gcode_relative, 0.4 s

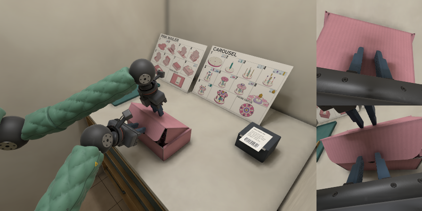R 662 72 123, 82 31 -48, 29 -95 -12, 26. L 770 93 139, 30 2 -95, 8 -100 0, 26. Base. Camera 429 -380 589, 48 66 -58, 80 -60 -3

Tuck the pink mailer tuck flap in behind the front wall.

T1 G91 G1 X15.3 Y2.2 Z-18.3 A0.0 B0.0 C0.0 S25.7
T2 G91 G1 X-4.3 Y-0.1 Z-5.6
